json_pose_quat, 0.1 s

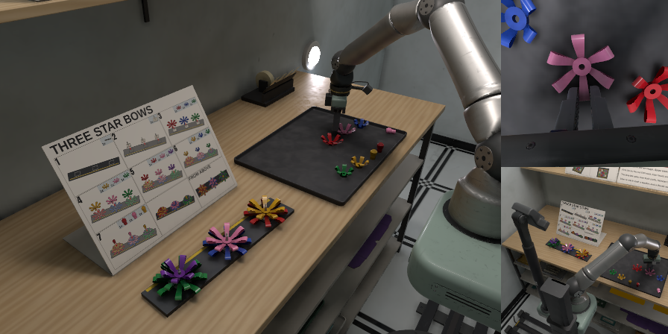R 546 -324 831, 0 0 -100, -41 91 0, 11. Camera 50 863 1455, 49 -68 -53, -81 -59 0
{"arm": {"position": [0.546, -0.324, 0.831], "rotation": [0.001, 0.208, -0.978, 0.001], "gripper": 0.011}}

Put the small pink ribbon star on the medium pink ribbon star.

{"arm": {"position": [0.546, -0.324, 0.836], "gripper": 0.006}}
